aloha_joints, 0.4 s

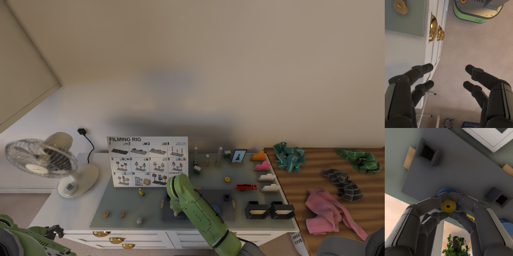R joints -42 -22 55 66 138 123 -122, 350 50 51, 0 0 -100, 52 -85 0, 0, tips 19 -6 143, 18 6 144, -18 5 143, -18 -6 143. L joints 72 -12 39 86 119 149 57, 196 550 103, 0 0 -100, -99 -16 0, 59, tips 18 38 146, 18 -37 147, -18 -37 147, -18 37 147. Torso joints 783. Base. Camera 115 2 833, 72 0 -70, 0 -100 0
[1.256, -0.204, 0.675, 1.497, 2.084, 2.593, 0.992, 0.46, 0.018, 0.038, 0.146, 0.018, -0.037, 0.147, -0.018, -0.037, 0.147, -0.018, 0.037, 0.147, -0.740, -0.384, 0.953, 1.159, 2.401, 2.146, -2.126, 0.00, 0.019, -0.006, 0.143, 0.018, 0.006, 0.144, -0.018, 0.005, 0.143, -0.018, -0.006, 0.143, 0.783, 0.000, 0.000, 0.000]

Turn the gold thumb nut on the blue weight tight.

[1.257, -0.204, 0.674, 1.498, 2.085, 2.592, 0.992, 0.46, 0.018, 0.038, 0.146, 0.018, -0.037, 0.147, -0.018, -0.038, 0.147, -0.018, 0.038, 0.147, -0.740, -0.337, 0.838, 1.268, 2.367, 2.200, -1.252, 0.00, 0.018, 0.009, 0.136, 0.018, -0.017, 0.131, -0.018, -0.018, 0.131, -0.018, 0.017, 0.131, 0.783, 0.000, 0.000, 0.000]
